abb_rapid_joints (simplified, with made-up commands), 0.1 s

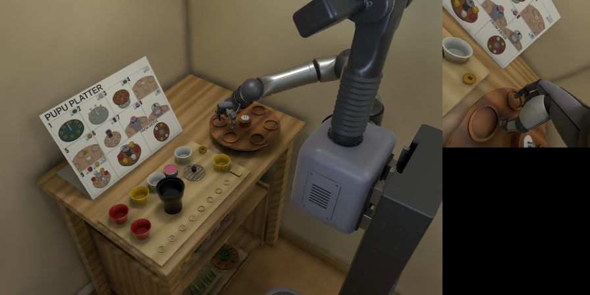R joints 84 69 77 110 46 53 -114, 519 -246 96, 0 -1 -100, 99 -13 0, 31, tips 13 10 104, 13 70 105, 5 37 62, -9 34 55. Torso joints 807. Base. Camera -109 624 975, 44 -59 -68, -80 -60 0
MoveAbsJ [83.9,68.9,77.1,109.7,45.9,53.4,-113.7], v10, fine, tool0;
g_MoveTo 30.7;
Set_thumb [12.5,10.2,104.4];
Set_index [12.7,70.4,105.3];
Set_middle [5.2,36.6,62.3];
Set_ring [-8.6,33.9,55.4];
Set_torso [807.0];
Set_base [0.0,0.0,0.0];

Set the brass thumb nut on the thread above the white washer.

MoveAbsJ [82.5,56.6,76.6,105.3,43.2,55.9,-106.9], v500, fine, tool0;
g_MoveTo 27.6;
Set_thumb [12.5,12.0,104.5];
Set_index [12.8,67.0,105.3];
Set_middle [5.2,36.6,62.4];
Set_ring [-8.6,33.7,55.0];
Set_base [0.2,-0.2,0.0];
